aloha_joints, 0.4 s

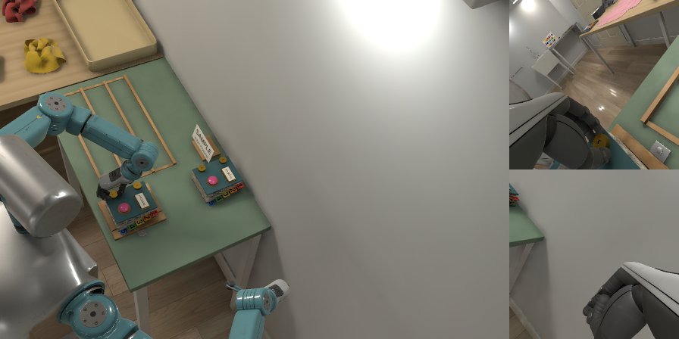R joints 101 83 -111 115 -126 47 -128, 469 -414 173, 1 0 -100, 100 -9 1, 0, tips 21 44 80, 18 48 125, 6 43 74. L joints 81 26 -101 86 98 -103 -145, 388 185 85, 0 0 -100, 89 -46 0, 17, tips 16 -29 124, 24 -62 125, 6 -61 125. Torso joints 331. Base. Camera -103 -664 1665, 47 33 -82, 70 -70 12
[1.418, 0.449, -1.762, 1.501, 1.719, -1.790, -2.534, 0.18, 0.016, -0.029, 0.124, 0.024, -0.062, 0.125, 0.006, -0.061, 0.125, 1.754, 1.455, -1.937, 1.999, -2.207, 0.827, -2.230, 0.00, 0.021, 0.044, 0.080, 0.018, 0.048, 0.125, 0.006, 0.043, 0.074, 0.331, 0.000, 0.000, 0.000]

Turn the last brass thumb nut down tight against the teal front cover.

[1.417, 0.448, -1.764, 1.500, 1.716, -1.788, -2.531, 0.16, 0.016, -0.029, 0.124, 0.024, -0.062, 0.125, 0.007, -0.061, 0.125, 1.754, 1.455, -1.937, 1.999, -2.207, 0.827, -2.230, 0.00, 0.021, 0.044, 0.080, 0.017, 0.047, 0.124, 0.006, 0.043, 0.075, 0.331, 0.000, 0.000, 0.000]
